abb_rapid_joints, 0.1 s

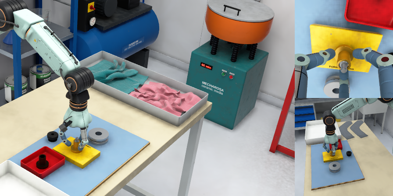R joints 12 38 70 2 62 -160, 582 -121 63, 1 0 -100, -85 53 -1, 36, tips 0 -26 146, 23 14 146, -22 13 146. Torso joints 233. Camera 1240 -1306 1078, -29 81 -51, 91 39 11
MoveAbsJ [11.6,38.2,69.8,2.2,62.2,-160.5], vmax, fine, tool0;
g_MoveTo 36.4;
Set_thumb [0.0,-26.2,146.1];
Set_index [22.9,13.5,146.1];
Set_middle [-22.3,13.2,146.4];
Set_torso [233.1];

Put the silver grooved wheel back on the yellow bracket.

MoveAbsJ [11.5,37.0,68.8,2.1,64.4,-160.3], vmax, fine, tool0;
g_MoveTo 74.1;
Set_thumb [0.0,-51.2,146.1];
Set_index [43.9,25.5,146.1];
Set_middle [-44.3,25.2,146.4];
